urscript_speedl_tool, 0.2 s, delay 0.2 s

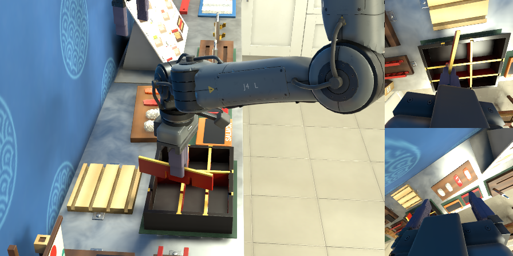R -146 515 1240, 0 100 0, 41 0 91, 94. L -28 681 870, 0 100 0, 38 0 92, 5. Base. Camera 784, 0 56 83, 100 0 0

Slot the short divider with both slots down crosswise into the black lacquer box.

speedl(in_tool([0.000, 0.000, 0.000, 0.00, 0.00, 0.00]), a=5) # right
rq_move(0) # right
speedl(in_tool([-0.029, -0.004, 0.007, -0.01, 0.00, -0.26]), a=5) # left
rq_move(255) # left
set_base([0.000, 0.000, 0.00])
